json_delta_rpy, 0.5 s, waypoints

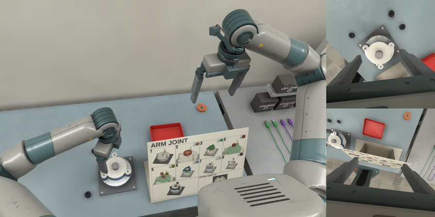R 486 -190 470, 0 0 -100, 0 -100 0, 128. L 494 169 171, 1 1 -100, 84 -55 0, 114. Base. Camera 59 170 1079, 54 -24 -80, -29 -95 9

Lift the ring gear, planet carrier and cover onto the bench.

{"right": {"position": {"x": 0.3, "y": 0.3, "z": -0.1}}, "left": {"position": {"x": -16.2, "y": -8.7, "z": -87.0}, "rotation": {"roll": -0.2, "pitch": 0.5, "yaw": -2.6}}, "base": {"forward": 0.1, "left": -0.1, "turn_left": 0.0}}
